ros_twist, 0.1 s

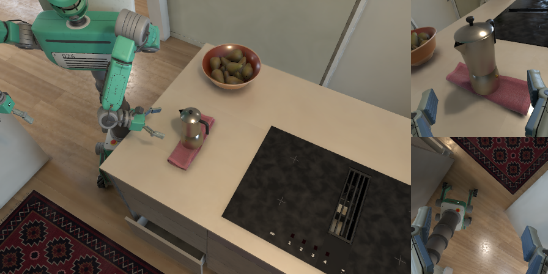R 469 -195 187, 0 0 -100, 0 -100 0, 116. L 436 392 167, -20 89 -41, 97 22 0, 116. Base. Camera 1167 599 1166, -56 -2 -83, -4 100 0

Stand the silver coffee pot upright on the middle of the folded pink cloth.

finished: true
